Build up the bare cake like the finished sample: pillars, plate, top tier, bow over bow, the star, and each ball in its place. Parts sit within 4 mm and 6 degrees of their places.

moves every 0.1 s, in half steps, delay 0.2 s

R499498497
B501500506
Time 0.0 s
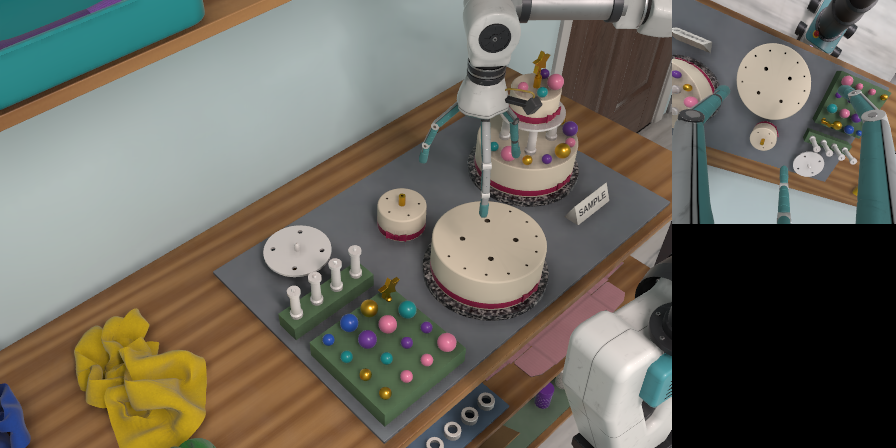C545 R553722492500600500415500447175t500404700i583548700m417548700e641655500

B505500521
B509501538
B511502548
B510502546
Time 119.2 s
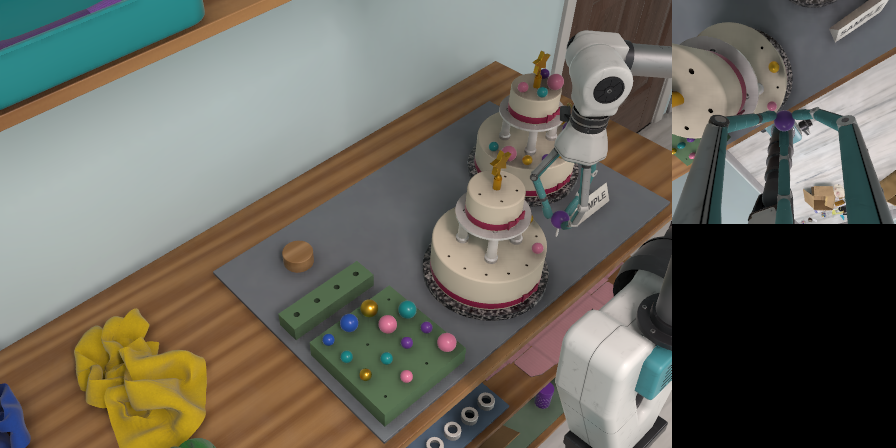C545 R593744487494600497590504456028t500480700i518510699m483510699e683689502

R492506521500552500500
R490506520500552500500
R485506521500552500500
R479508522503550499500
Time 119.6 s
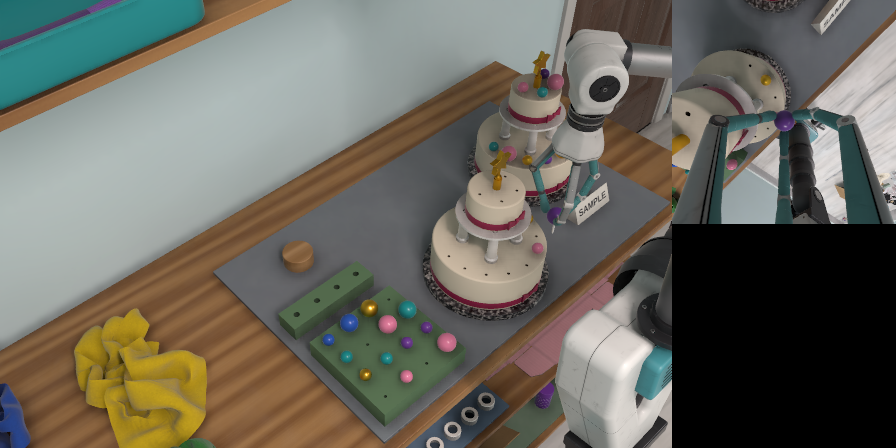C545 R592746491494600498573503432028t500480700i518510699m483510699e683690502

R475514522501540498500
R474518519500528500500
R481516512
hold
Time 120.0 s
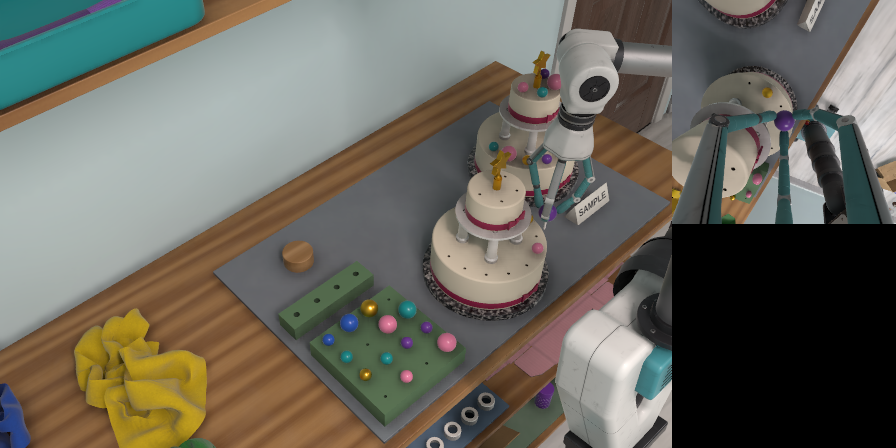C545 R589748495494600499555503417028t500480700i518510699m483510699e680689504

R496502500502502501500
hold
hold
hold
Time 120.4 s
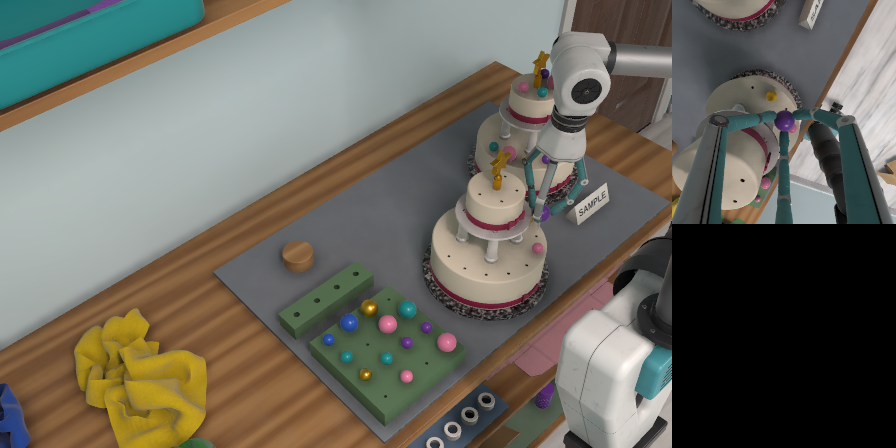C545 R587749496493600500553503415028t500480700i518510699m483510699e679689505

R499506497
R499514497
R500518496
R499516497
R498514496
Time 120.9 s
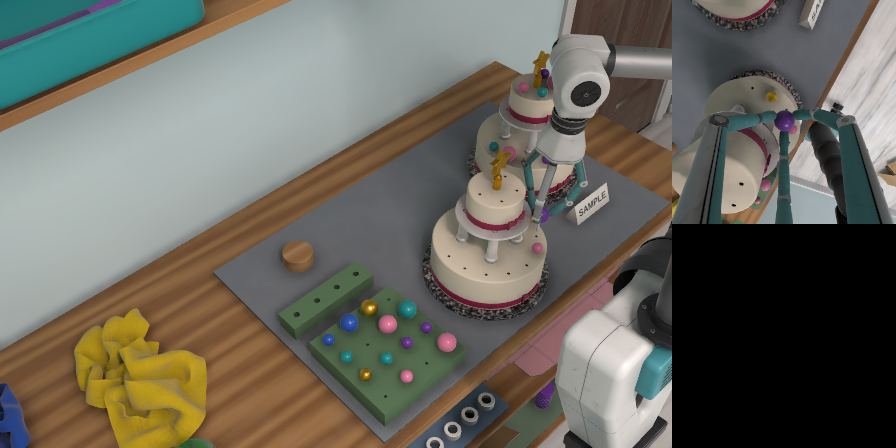C545 R587751496493600500553503415028t500480700i518510699m483510699e679690505

R498512496
hold
hold
hold
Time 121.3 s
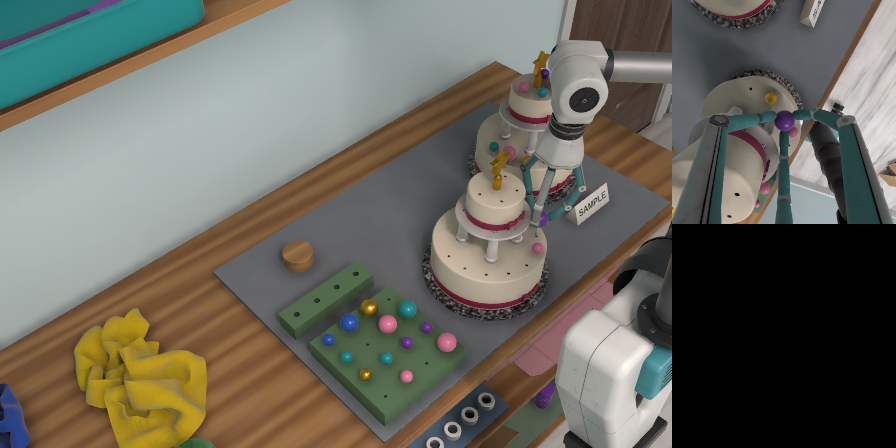C545 R587754496493600500553503415028t500480700i518510699m483510699e679690505

hold
R500512496
R500526496
R500534496
R500530496
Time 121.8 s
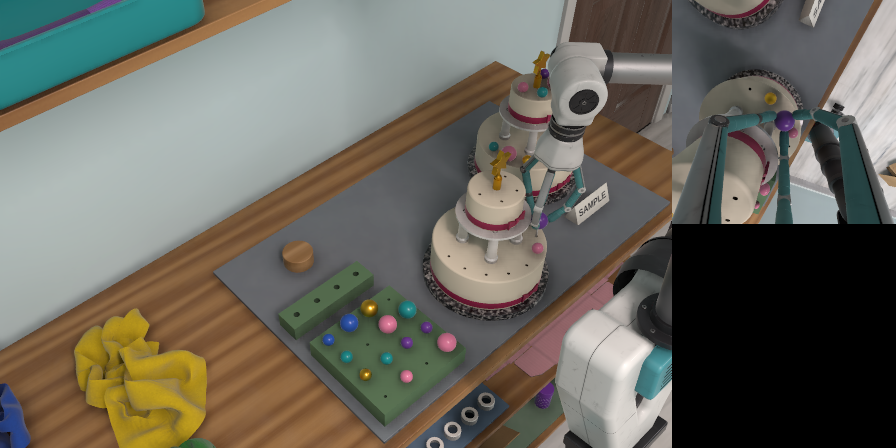C545 R587756496493600500553503415028t500480700i518510699m483510699e679691505

R499520494
hold
Rt500504499i496497499m503496499
hold
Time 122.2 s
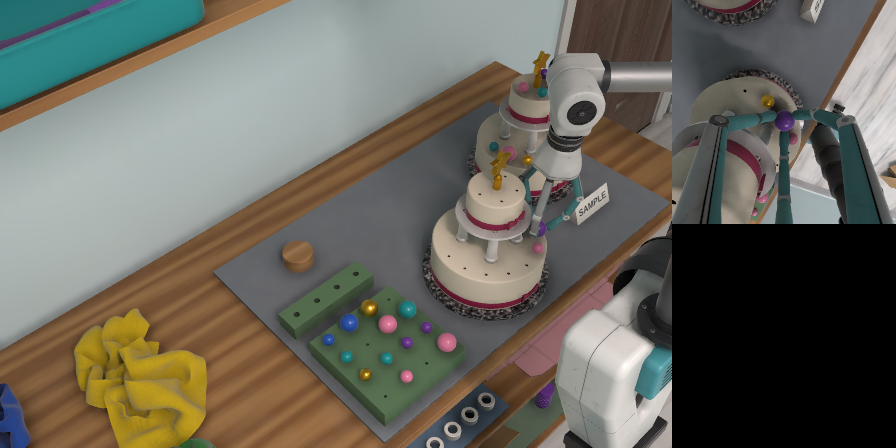C545 R587760496493600500553503415028t500480700i518510699m483510699e680692505

R499498497
hold
Rt500502499i498499499m502499499
Rt500499500i500500499m500501500
Ri501500500m499501500
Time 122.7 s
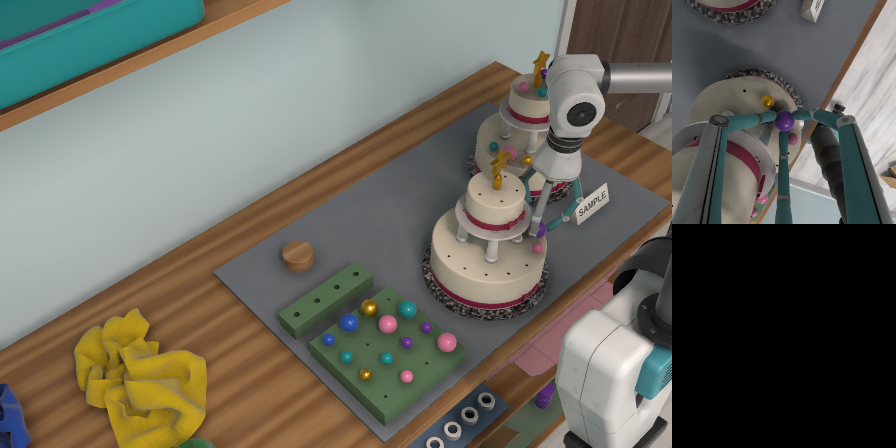C545 R587760496493600500553503415028t500480700i518510699m482509699e680692505

Rt500498500i501501500m498501500
Rt500498500i502501500m498501500
Rt500495500i503502500m497502500
Ri502501500
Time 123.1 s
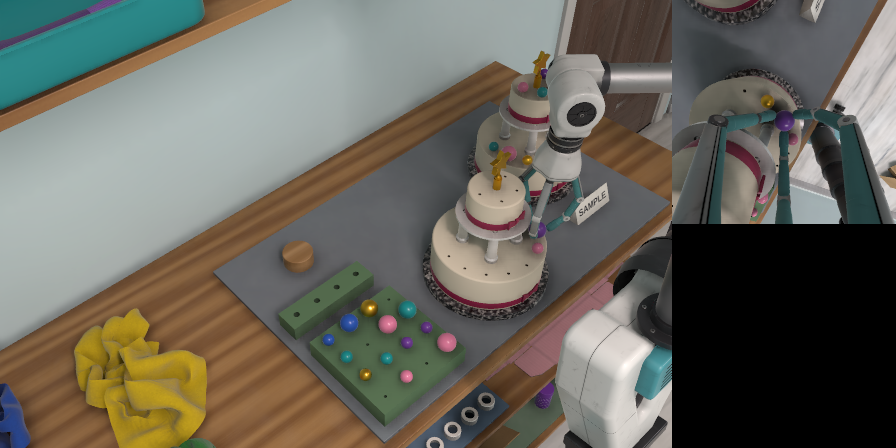C545 R587760496493600500553503415031t500479700i520511699m481511699e680692505

Rt500498500
hold
hold
R499486497
R499472497e506492494
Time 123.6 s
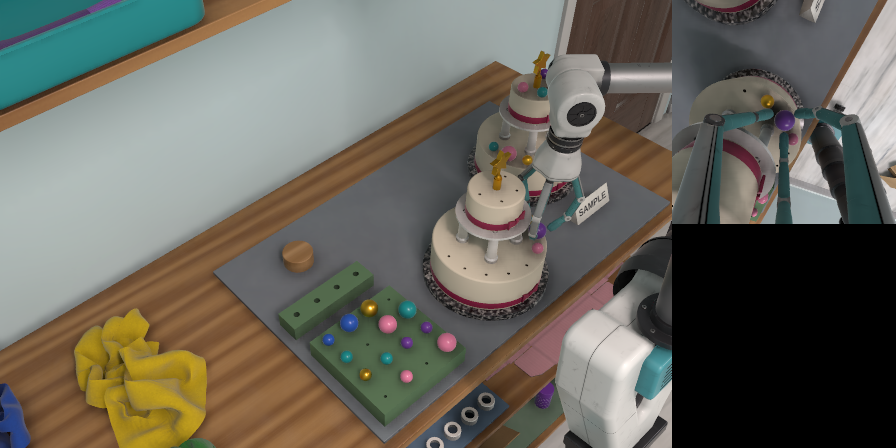C545 R587760496493600500553503415038t500475700i522512699m478513699e680692505

R499450497e501482494
R500430496e500482496
R500412488e498476496
R500398481
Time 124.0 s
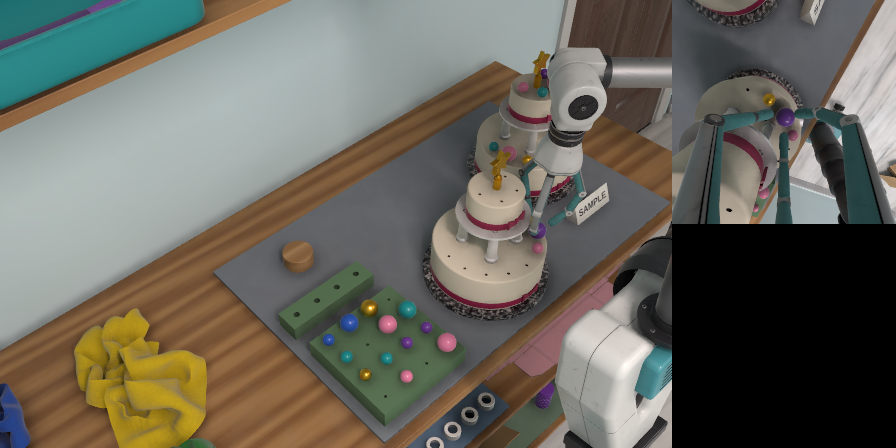C545 R587754496493600500553504415038t500475700i522512699m478513699e679690504

R496388465500498500500
R491386450
R478400433500494500500
R461422422498492499500t500499500i501501501
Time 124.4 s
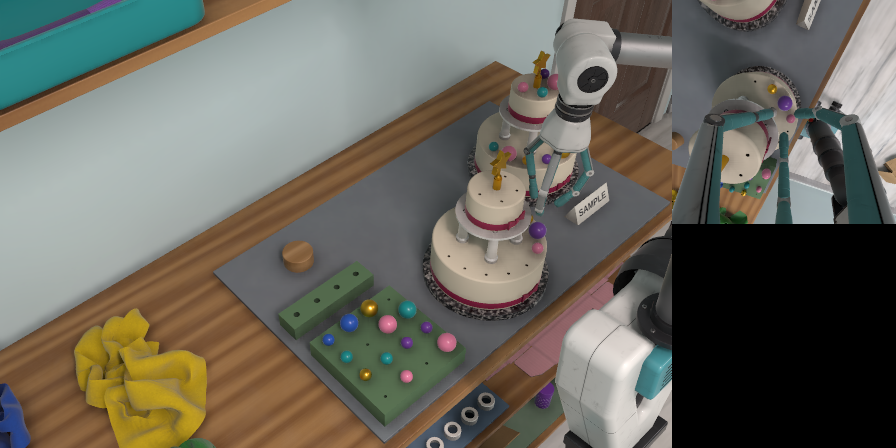C545 R587737492493600500553504415038t500475700i522512699m478513699e677684505

R437450415498490499500e423432519
R414474414498490499500
R395500419500490500500
R383520426500490500500m499501500
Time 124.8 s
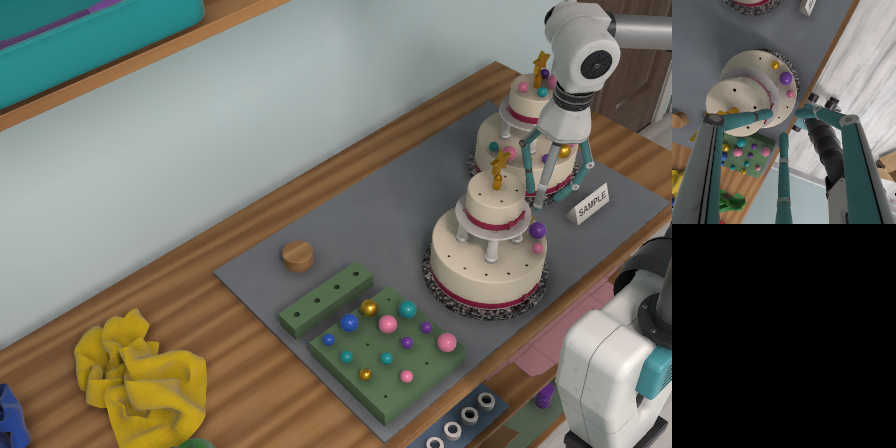C545 R578728480493600500557503418039t500474700i523513700m478513699e664673508

R379542437500492500500
R378558446499492502500e367476517
R383570454499492502500e372486510
R386578461501492503500e377500509
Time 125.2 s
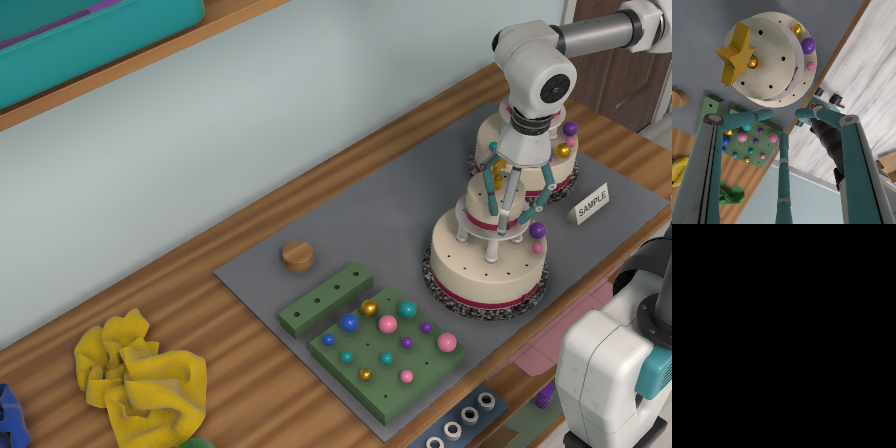C545 R559733469494600499561503421040t500474700i523513700m477513699e641664512

R389584467501492503500e378516507
R388588472501492503500t500499500e380524504
R392588474501492503500
R396588474
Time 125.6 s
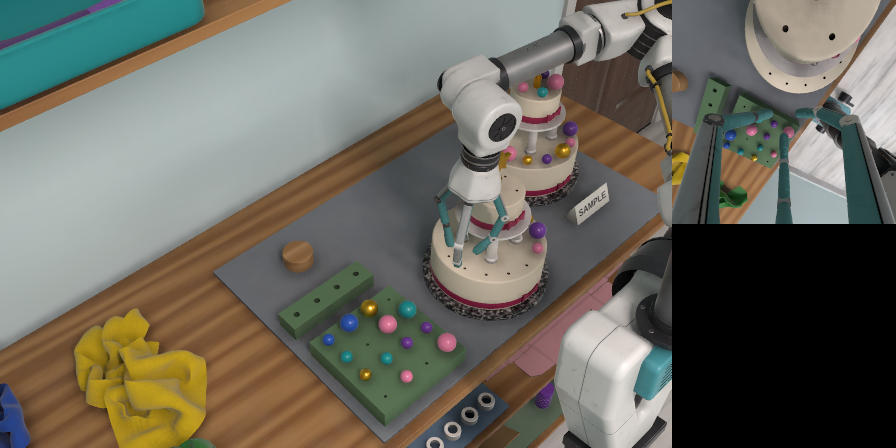C545 R541746464494600499564503424040t500473700i523513700m477513699e619664513

R411584476501496503500
R430576480
R453564488
R473548490
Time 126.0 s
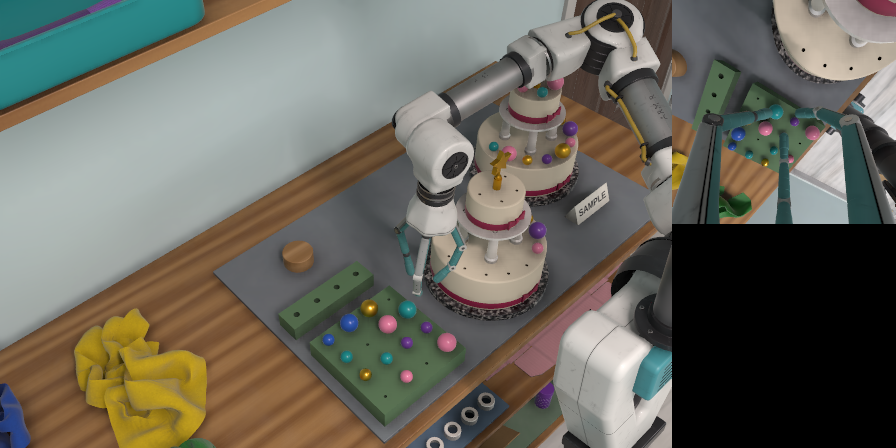C545 R526760461494600499567503425041t500473700i523513700m477513699e601670512

R487530494
hold
hold
hold
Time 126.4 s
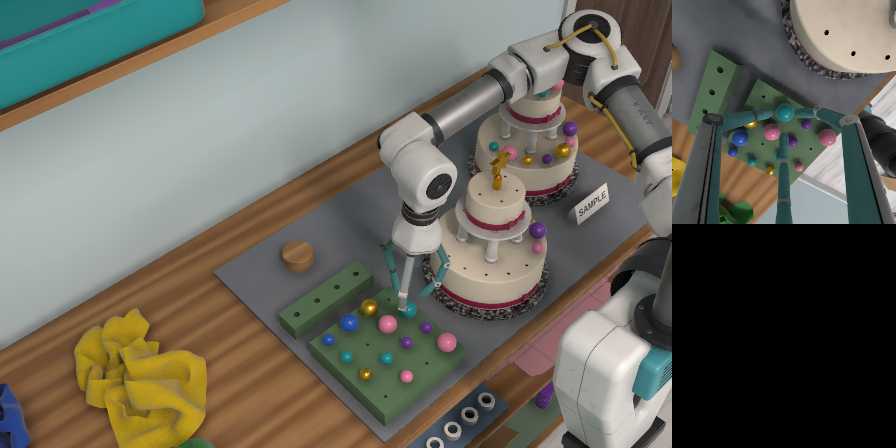C545 R523766460493600499567504425041t500473700i523513700m477513699e597673512

hold
R499510497
R501520498
R501532498
R501536498
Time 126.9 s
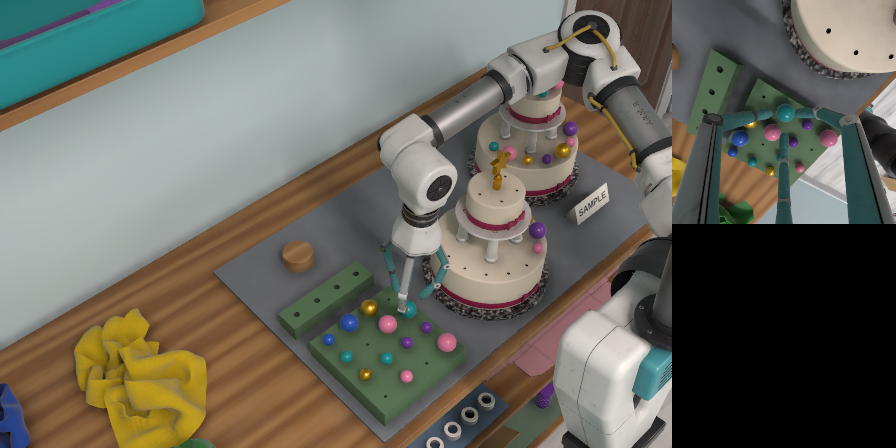C545 R522767460493600499567504426041t500473700i523513700m477513699e597674512

R499534497
R499526497
R499516497
R499508497500500500500
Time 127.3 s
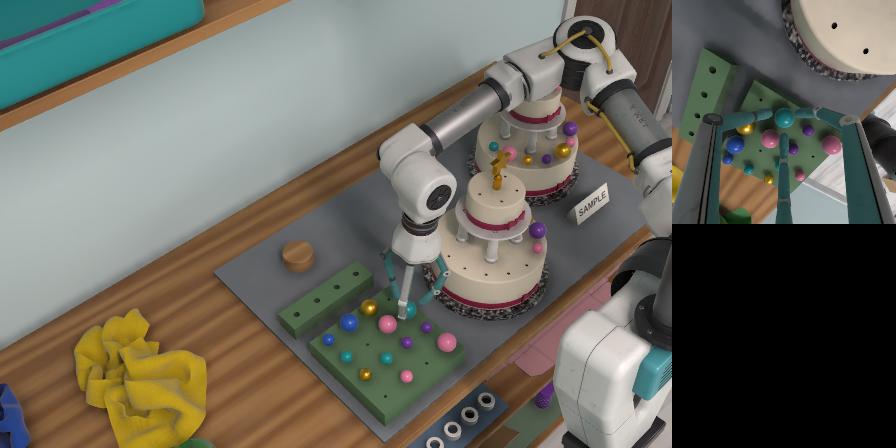C545 R523773460493600499567504426041t500473700i523513700m477513699e596677512

hold
Rt500503500i497498500m502499500
Rt500505500i495497500m504498500
Rt500505500i495497500
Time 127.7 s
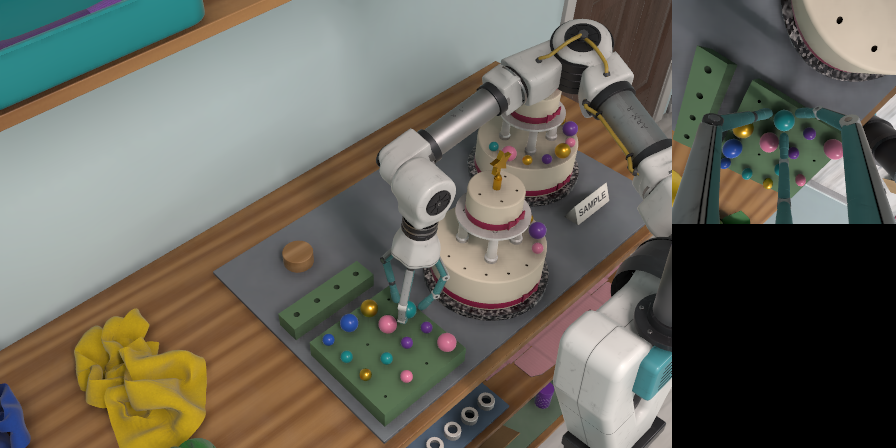C545 R522775460493600499567504426041t500473700i523513700m477513699e595678512

Rt500505500i495497500m504498500
Rt500505500i499499500m504498500
Rt500500499m504497500
Rt500503499i495497498m502498499
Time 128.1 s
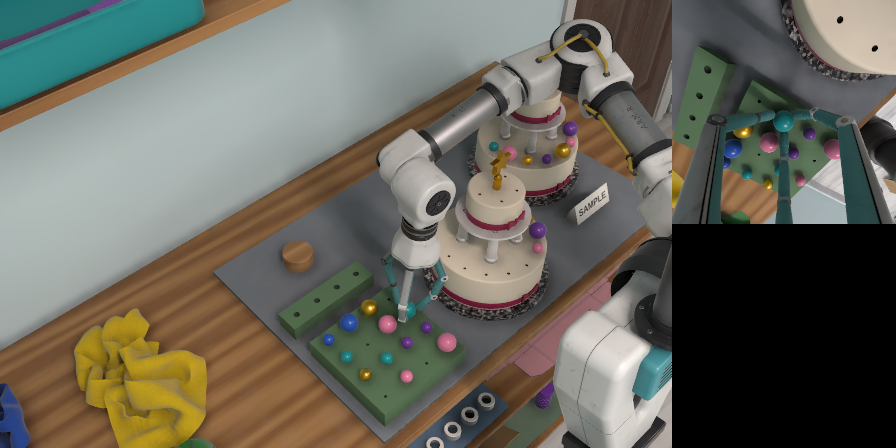C545 R523774460493600499567504426030t500478700i518510700m481511699e595678512

Rt500505498i491495497m504497498
Ri492496498
Ri494496498
hold
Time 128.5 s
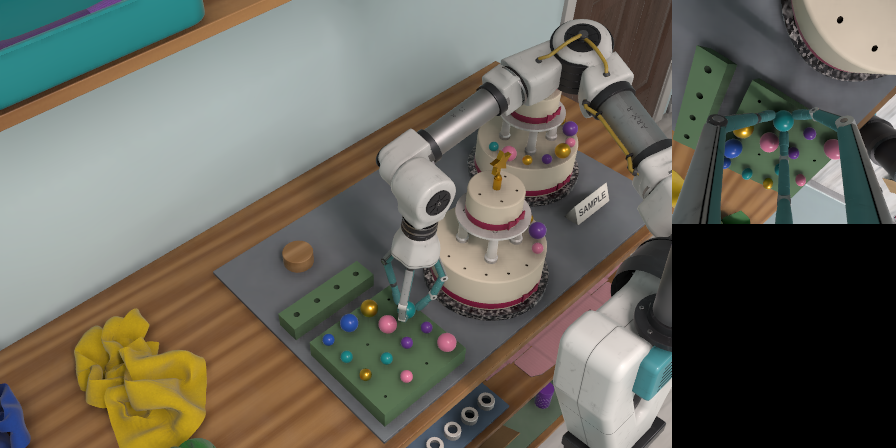C545 R522774460493600499567504426028t500479699i517510700m482511699e595678512

Rm505498498
hold
hold
R500486496e507488500
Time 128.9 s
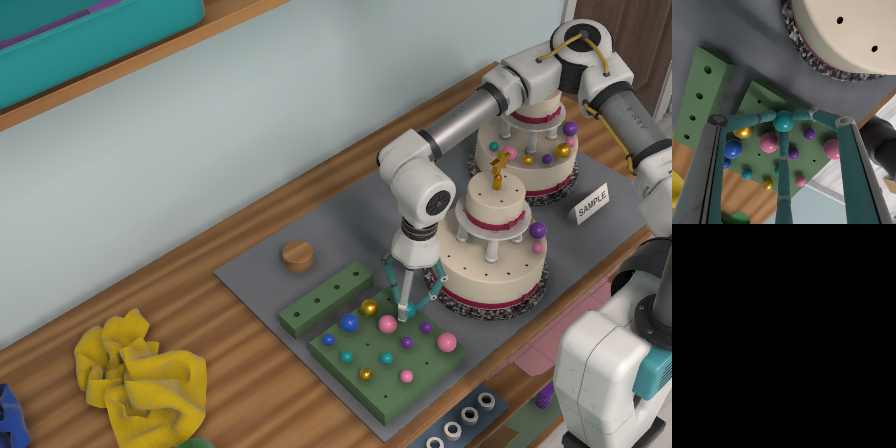C545 R523775460493600499567504426028t500479699i517510700m482511699e595678512

R500474496
R500456496
R499446497
R501444503
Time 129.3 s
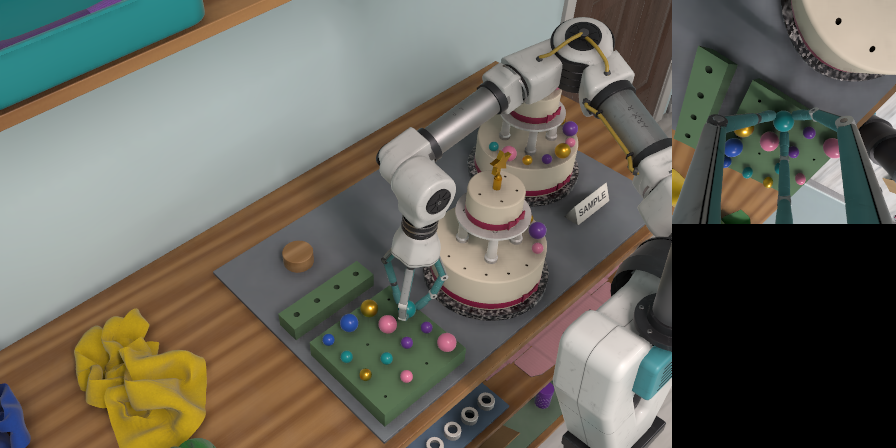C545 R523772460493600499567504426028t500479699i517510700m482511699e596675512

R502450513
R507458530500496500500
R511464551500492500500
R517466576500488500500
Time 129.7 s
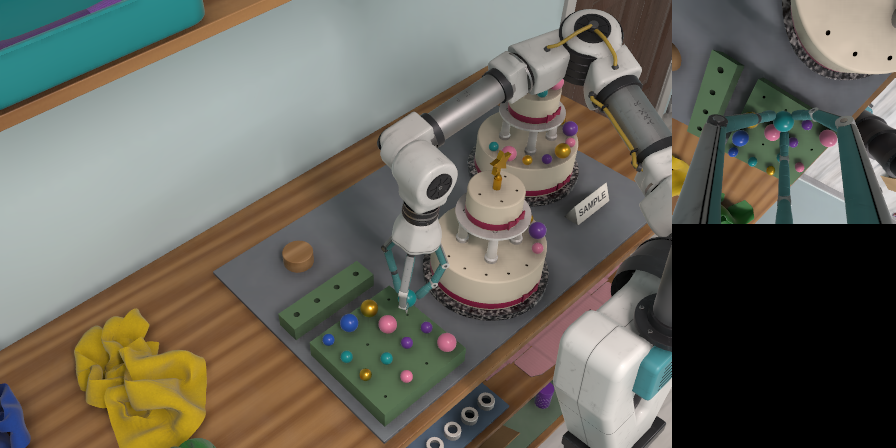C545 R523764461493600499567504426028t500479699i517510700m482511699e599672512

R523466596500482500500
R527464613500478500500
R534462624501472498500
R537462631501470498500e585514514
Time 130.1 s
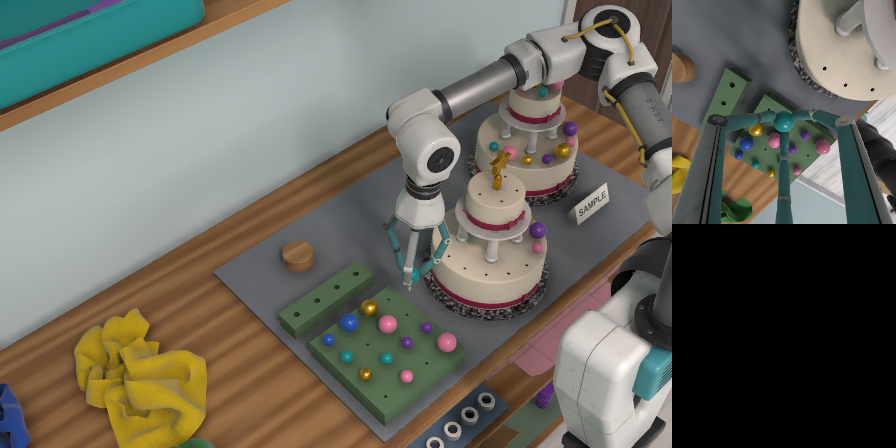C545 R525759474493600498572504431028t500479699i517510699m482511699e611673515

R543462632501468498500e587512511
R550462629500468500500e585512507
R558464627500468500500
R567466621503468499500m504496499
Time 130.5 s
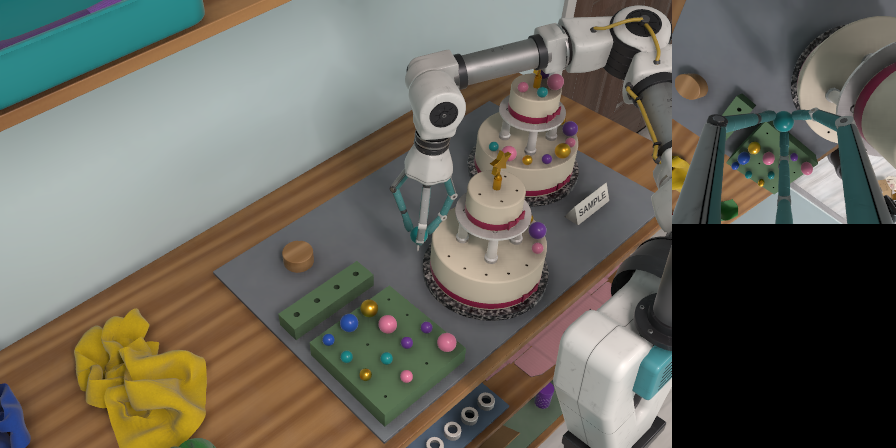C545 R532753495494600497582503443028t500479699i517510699m482511699e624675517

R578468614503466499500
R594474602503464499500
R608480587501462498500
R617488565501460498500i496498499m506497499e607522486
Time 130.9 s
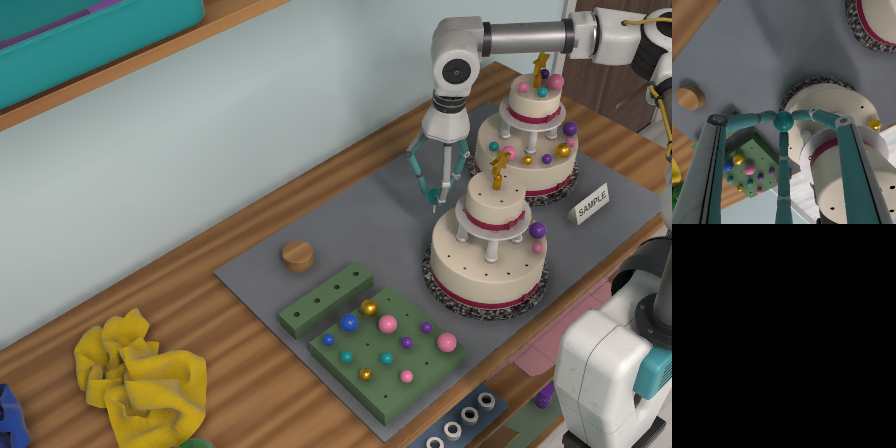C545 R543748514494600496591504459027t500480699i516509699m481510699e638678517

R621494539501460498500
R615500504501464498500
R605506475500468500500
R584508451500474500500
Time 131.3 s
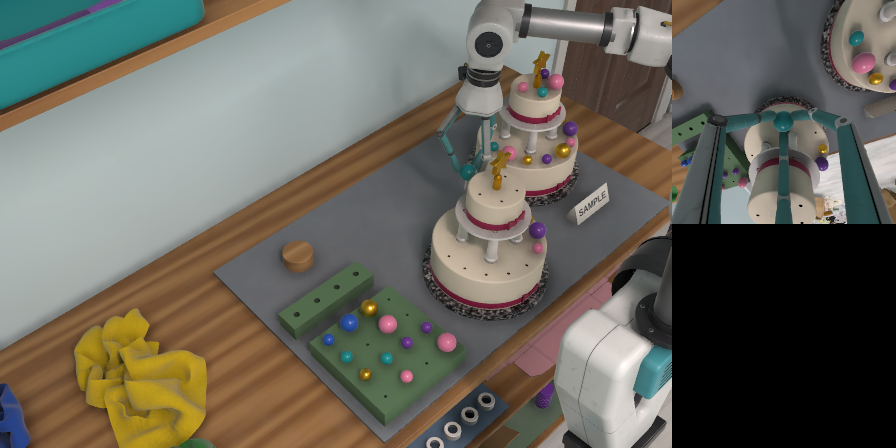C545 R561747525495600495598504479027t500480699i516509699m482511699e654682515

R565510436500482500500
R543512437501490498500
R527512448
R514510466
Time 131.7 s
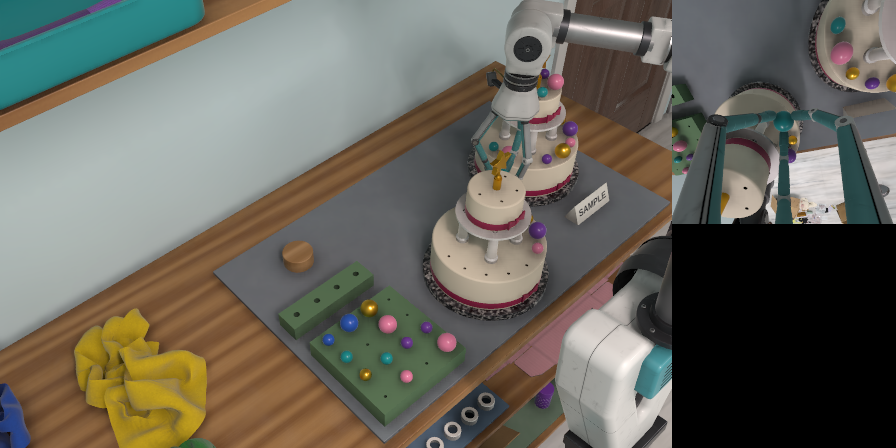C545 R575748518496600495600504493027t500480699i516509699m482511699e666686511

hold
hold
R500498496
hold
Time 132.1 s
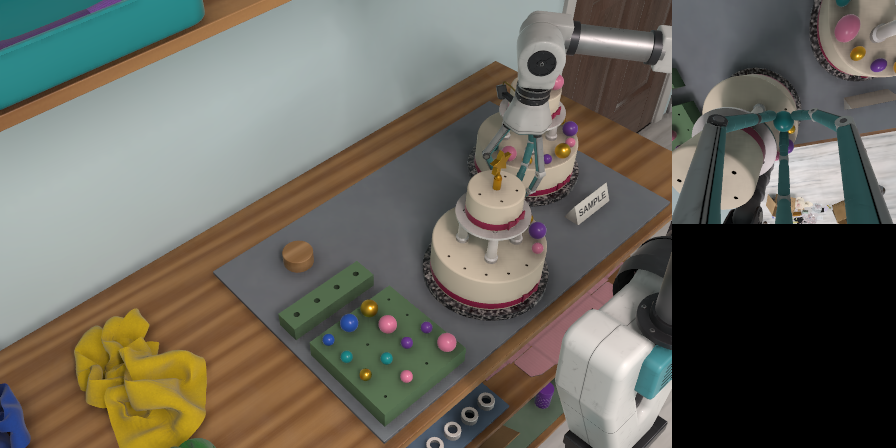C545 R578750513496600495600503494027t500480699i516509699m482511699e668687510

hold
R501506498
R500516500
R500520500
R500520500
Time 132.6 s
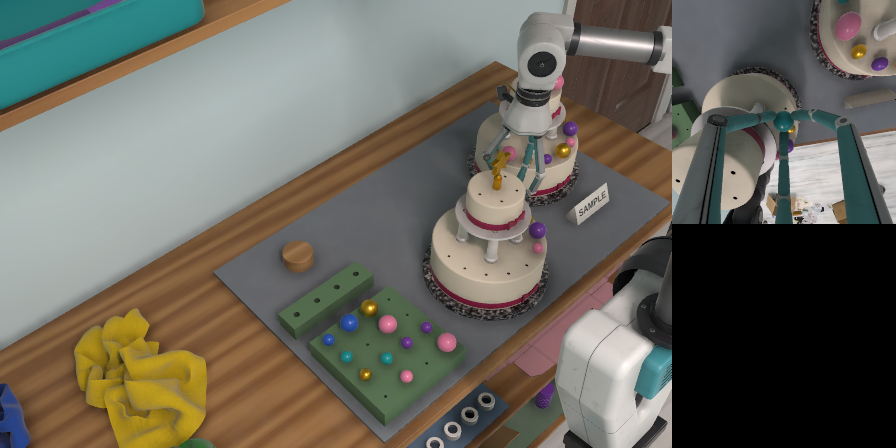C545 R578751513496600495600503494027t500480699i516509699m482511699e668687510

R499516497
R499514497
hold
hold
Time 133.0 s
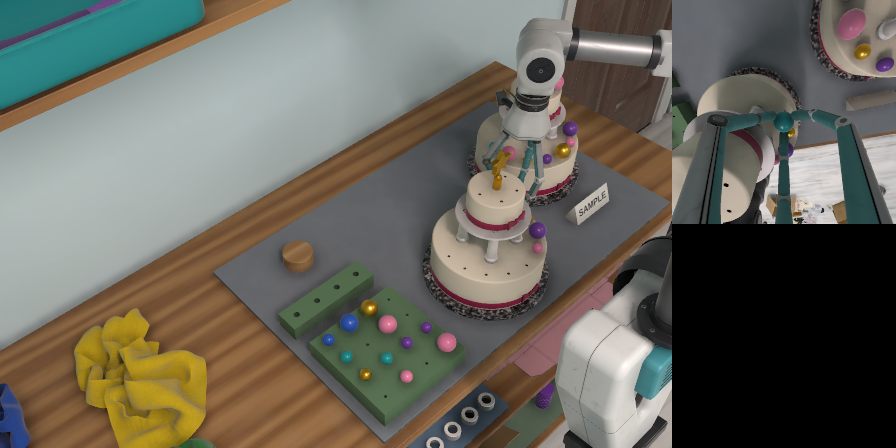C545 R578754513496600495600503494027t500480699i516509699m482511699e668688510

hold
hold
R500498496e507498497
R500490496t500503500i495499499m506497498e507496497
R500482496e502492497
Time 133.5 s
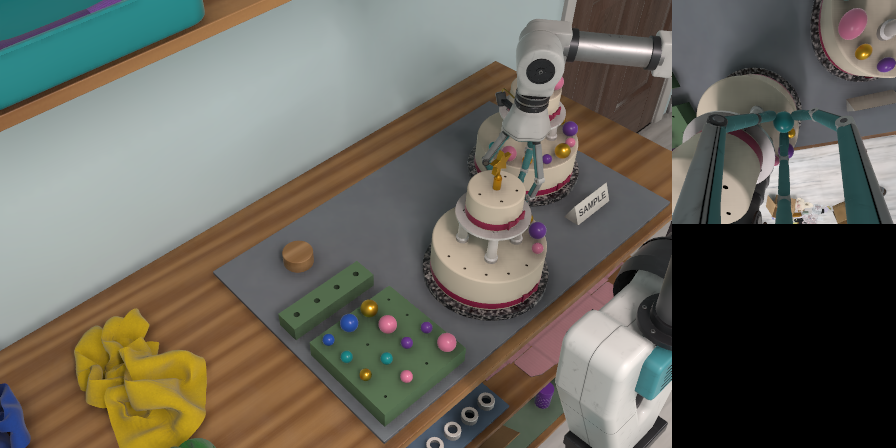C545 R578754514496600495600504494028t500480699i517509699m481511699e668688510

R500476496
R499476497
R499484497
hold
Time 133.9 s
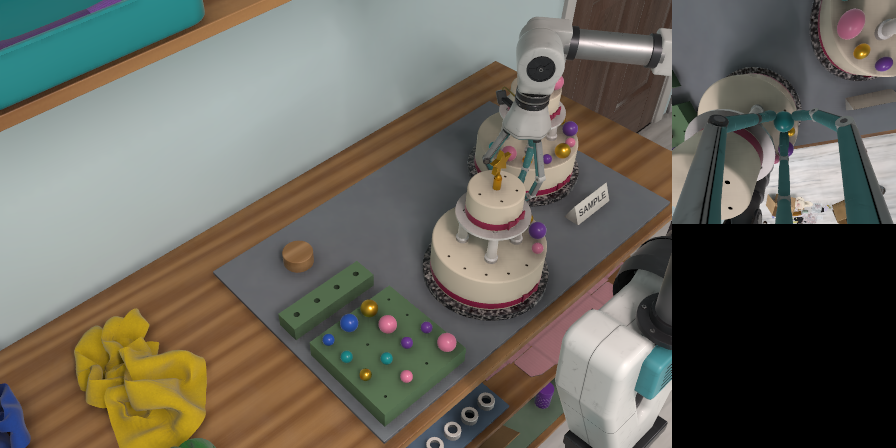C545 R578752513496600495600503494028t500480699i517510699m482511699e668687510

hold
hold
R493496507
R487492520
R475490541
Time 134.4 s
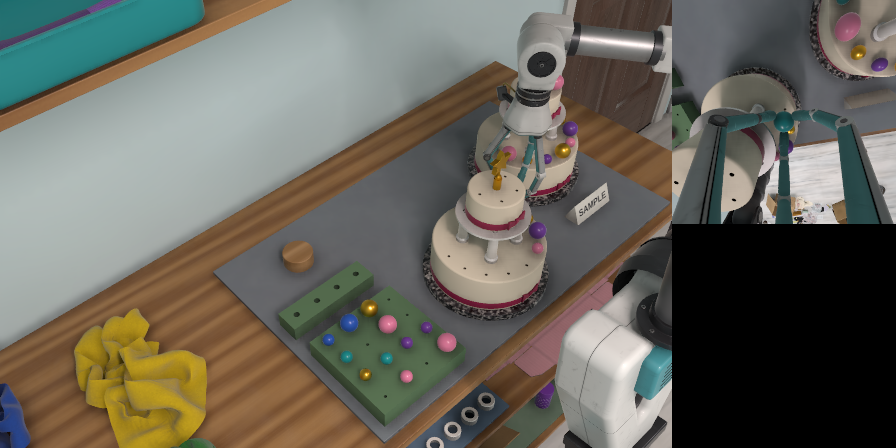C545 R578751513496600495600503494028t500480699i517510699m482511699e668687510

R466488556
R451488576
R444490588e438486521
R440492590e434484520
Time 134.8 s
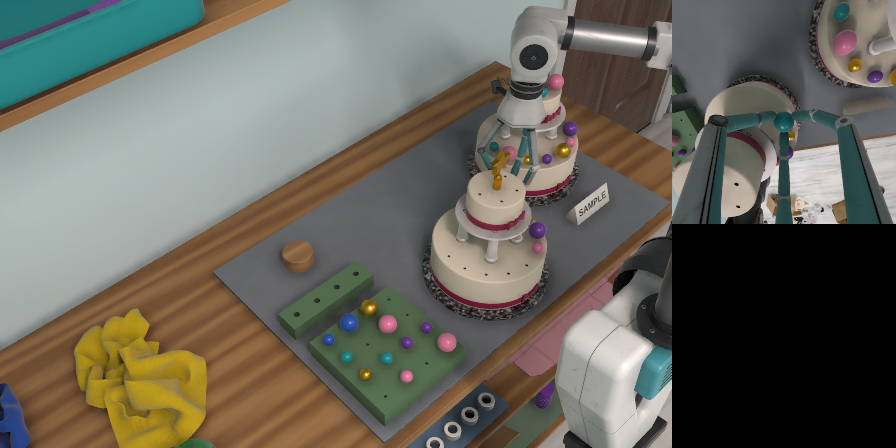C545 R574749520497600495600503494028t500480699i517510699m482511699e662685513

R444498580
R456506560
R470512541
R484510523
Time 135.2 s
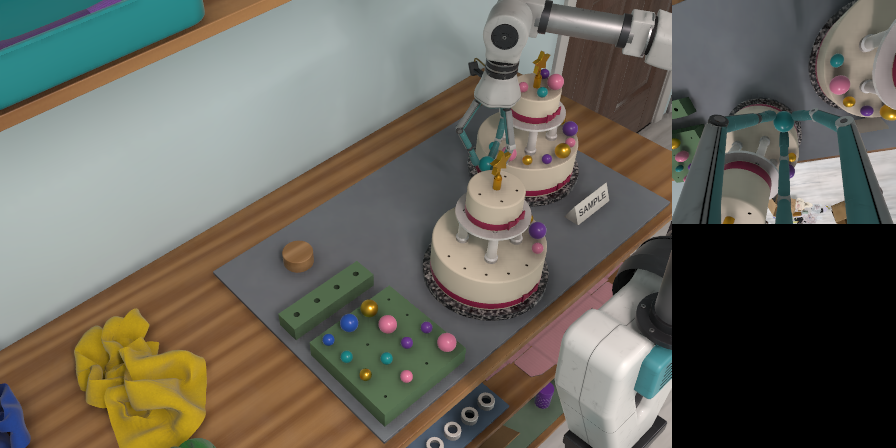C545 R565749534497600494600503494028t500480699i517510699m482511699e652683516

hold
Ri496497499
hold
hold
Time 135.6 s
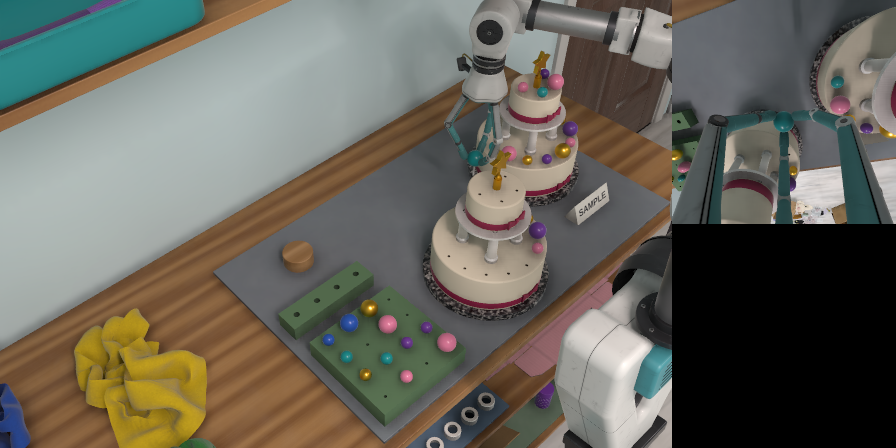C545 R562751539497600495600503494028t500480699i517510699m482511699e649683516

R488496488
R477494481
R456494468
R440492461
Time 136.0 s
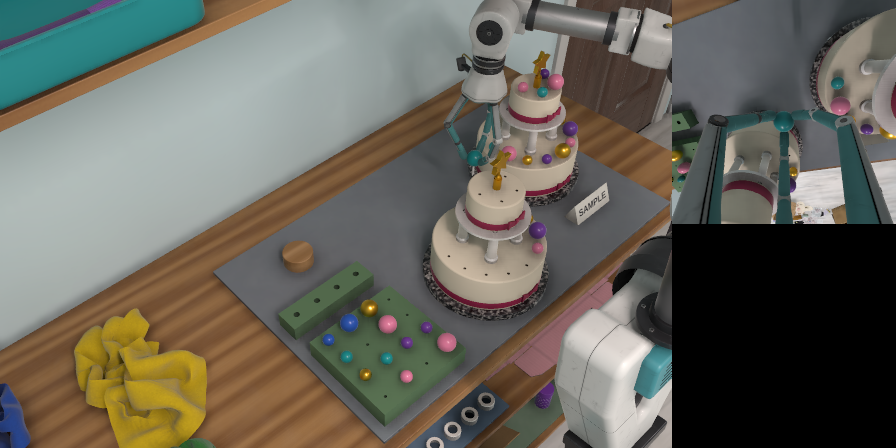C545 R561751539496600495600503494028t500480699i517509699m482511699e648683517

R421490449
R407488441e423482507
R407490438
R413494442
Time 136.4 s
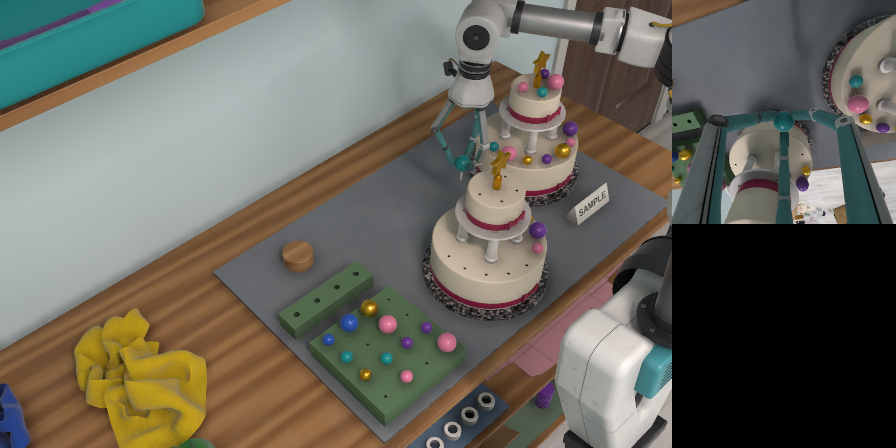C545 R552750533497600495600503494028t500480699i517509699m482511699e639681518

R434502455
R456508468499500502500
R477510481
hold
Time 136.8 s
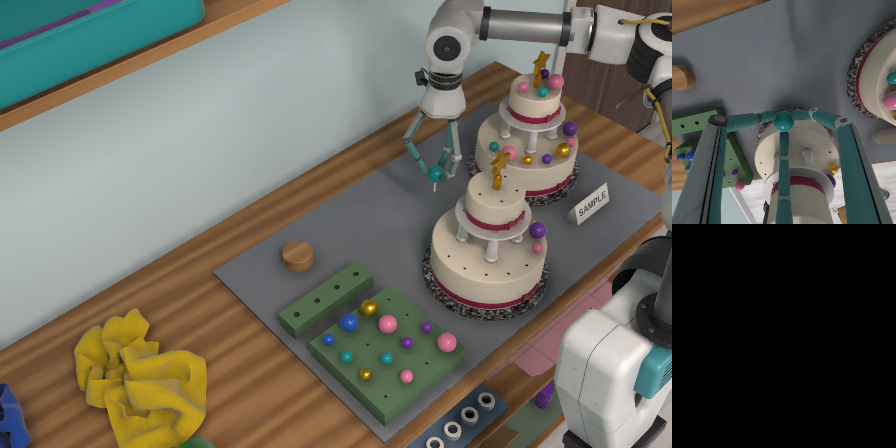C545 R538749524497600495600503494028t500480699i517509699m482511699e629679518

hold
Ri495499499m506496498
hold
hold
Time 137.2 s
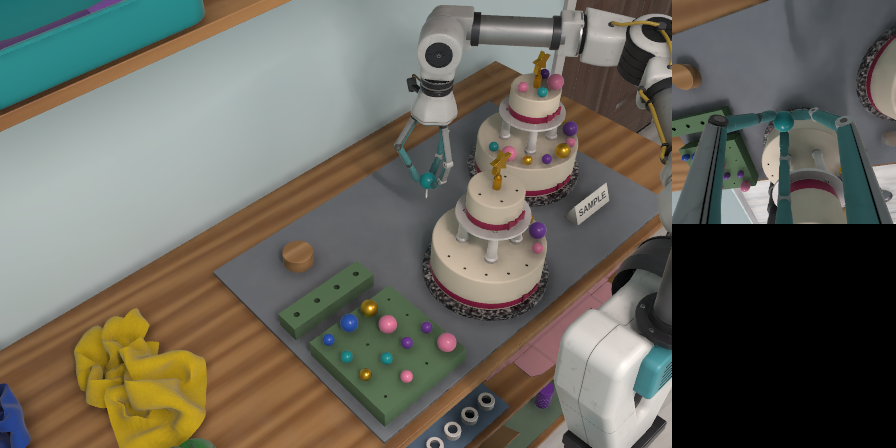C545 R536751523496600494600503494028t500480699i517509699m482511699e628680518

R510496499
R523494500
R543492503
R561490504
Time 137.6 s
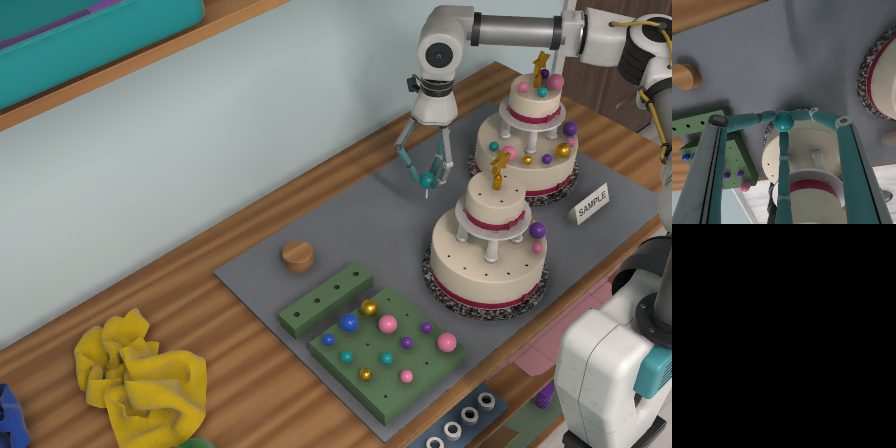C545 R537751523496600494600504494028t500480699i517510700m482511699e629680518

R581490505
R597488503
R615490496e611514484
R627490488e621514475
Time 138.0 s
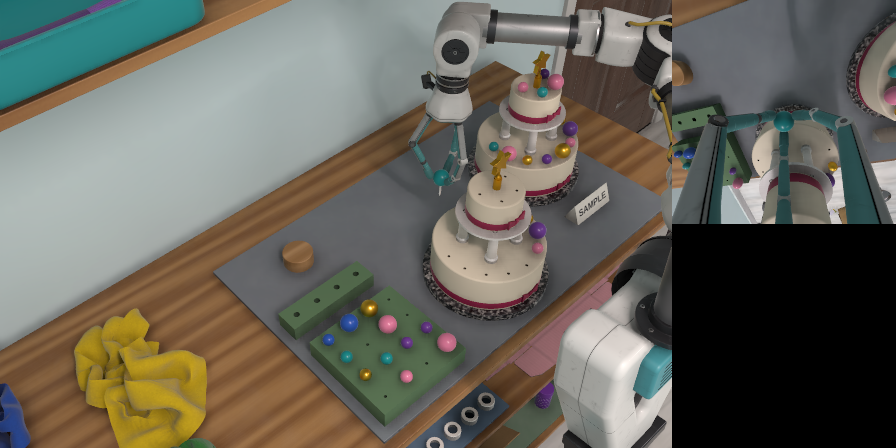C545 R547750524496600495600504494028t500480699i517510700m482511699e640681518

R625494480
R613498473
R588502460
R563502452
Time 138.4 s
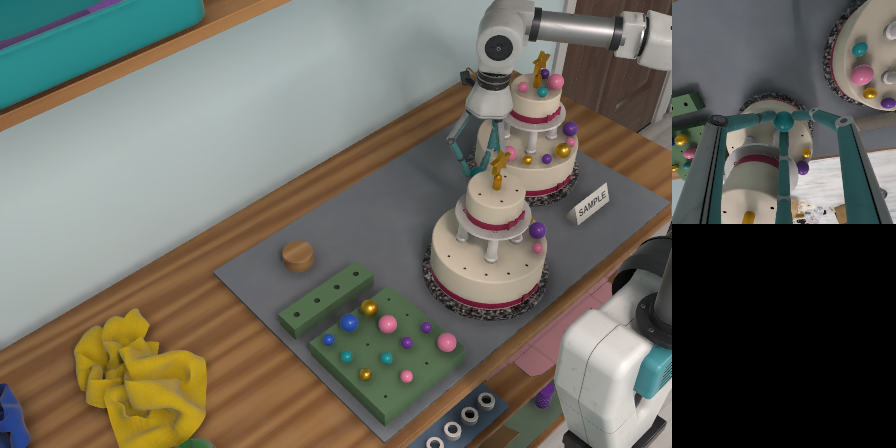C545 R566748523495600495600504494028t500480699i517510700m482511699e659684513

R536504449
R518506455
Ri495497499m506498498
R502502482
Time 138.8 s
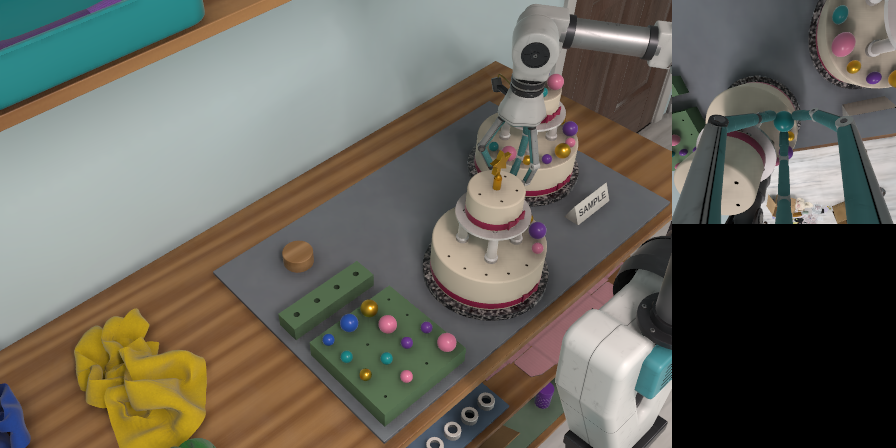C545 R576749516496600495600504494028t500480699i517510700m482511699e667686511

hold
hold
hold
hold
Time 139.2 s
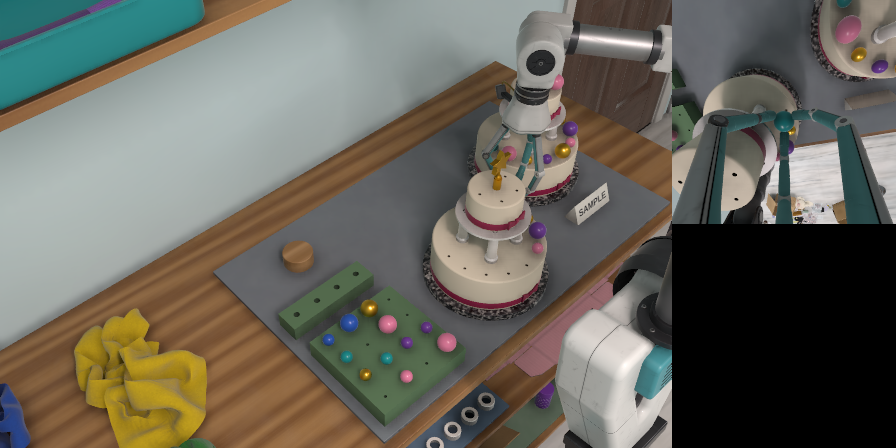C545 R577750514496600495600504494028t500480699i517510700m482511699e668687510

R499508497
R499516497
R499520497
R499518497
R499514497
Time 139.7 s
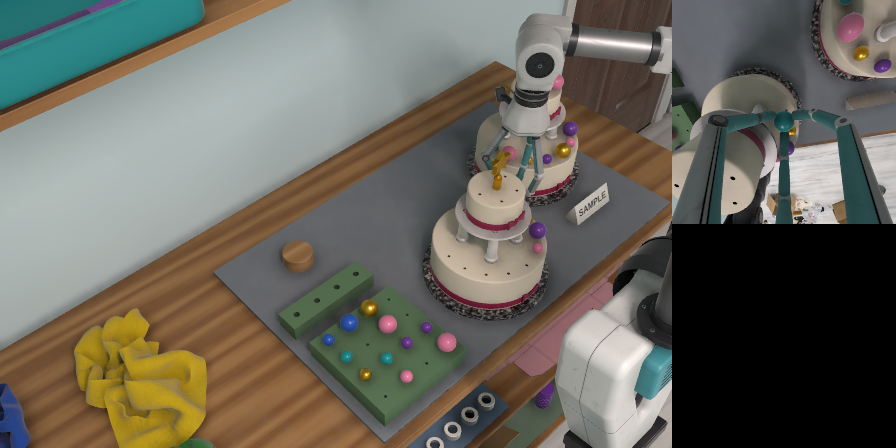C545 R577752514496600494600503494028t500480699i517510700m482511699e668687511

R499510497
R501508498
hold
hold
